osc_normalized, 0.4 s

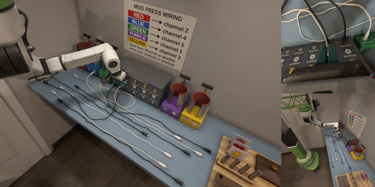R 808 27 99, 34 0 -94, 0 100 0, 11. Base. Camera 228 -443 736, 63 36 -69, 55 -83 8

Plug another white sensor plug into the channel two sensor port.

[0.000, 0.000, 0.000, 0.000, 0.000, 0.000, 1.00, 0.000, 0.000, 0.000]
